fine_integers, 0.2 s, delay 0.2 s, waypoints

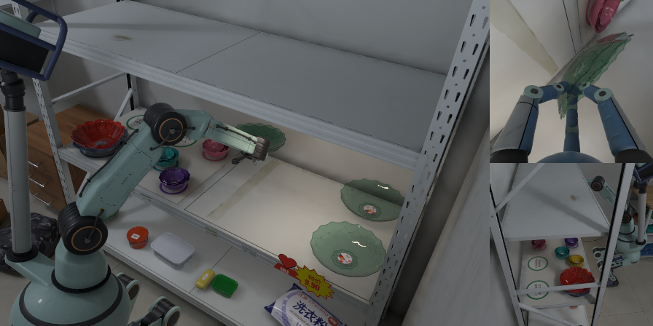R 684 -161 164, 69 40 -60, 51 30 80, 1, tips 0 -12 145, 5 5 145, -5 5 146. Base. Camera -508 -818 1070, 70 42 -58, 53 -85 4
68364,-16145,16407,12267,21385,10745,97,0,-1167,14546,521,459,14547,-499,467,14558,0,0,0

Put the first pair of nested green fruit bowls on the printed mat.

69631,-6037,16519,11353,22039,11119,2178,0,1044,13185,-2020,-1158,12395,2049,-1221,12285,-2,-40,0
